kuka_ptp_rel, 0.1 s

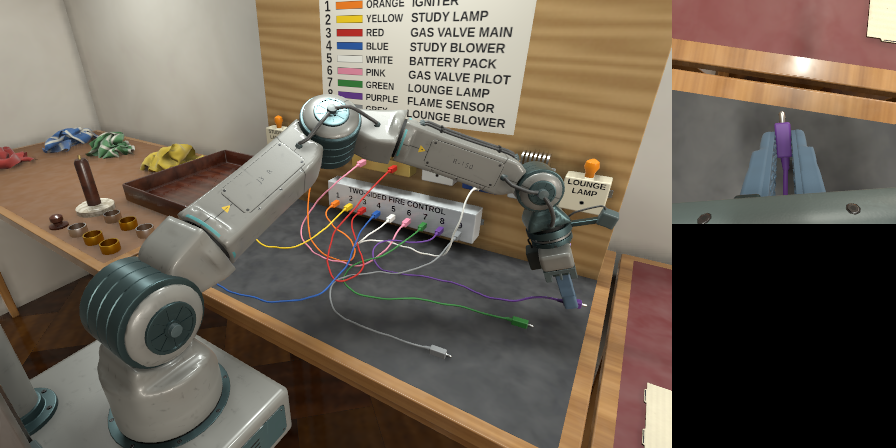R joints 2 64 -63 78 52 49 11, 584 -435 64, 9 -40 -91, -97 -23 1, 12. Torso joints 454. Base. Camera -131 -440 528, 72 52 -46, 57 -82 -3

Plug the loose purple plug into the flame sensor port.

PTP_REL {A1 -1.68, A2 -2.21, A3 -0.34, A4 1.27, A5 -0.36, A6 0.08, A7 -3.53}
GRIP(0.0)
